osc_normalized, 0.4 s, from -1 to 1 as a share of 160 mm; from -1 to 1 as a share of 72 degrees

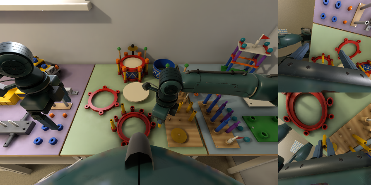R 363 -89 101, 0 -1 -100, 87 -50 1, 14. L 343 269 185, 1 -1 -100, 100 0 1, 100. Base. Head 0 48. Camera 108 0 545, 67 0 -74, 0 -100 0

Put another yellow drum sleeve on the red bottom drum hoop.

[-0.257, 0.559, -0.020, 0.000, 0.000, 0.000, 0.86, 0.000, 0.000, 0.000, 0.000, 0.000, 0.000, -0.82, 0.000, 0.000, 0.000, 0.000, 0.000]
